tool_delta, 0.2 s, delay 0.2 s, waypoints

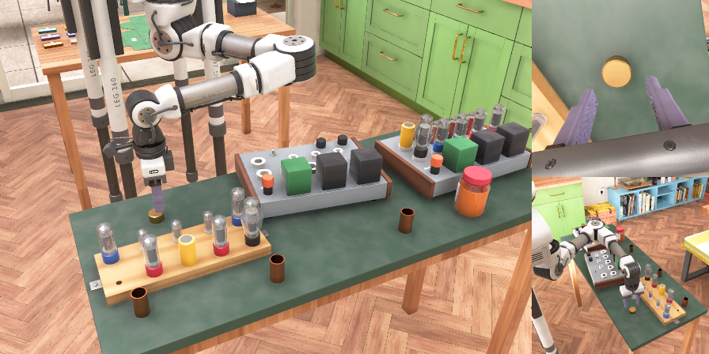R -253 674 959, 0 100 0, -26 0 97, 54. Base. Camera 729, -1 54 84, 100 1 0

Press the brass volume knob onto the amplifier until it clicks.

R510498509500500500500 B499500500
